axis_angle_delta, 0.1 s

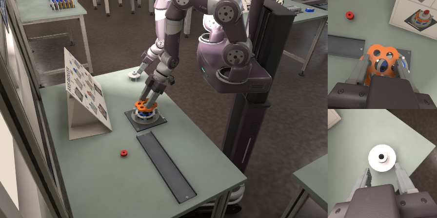R 439 -288 75, 54 -15 -83, -25 -97 1, 55. L 419 127 131, 50 23 -83, 38 -92 -2, 57. Base. Camera 424 1050 804, -8 -79 -61, -100 8 2

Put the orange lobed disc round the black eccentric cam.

right position: 0.0 0.0 0.0
left position: 0.2 -2.8 -0.8; rotation: 0.00 -0.59 0.81 3.0; gripper: 6.1
base: 0.0 0.0 0.0
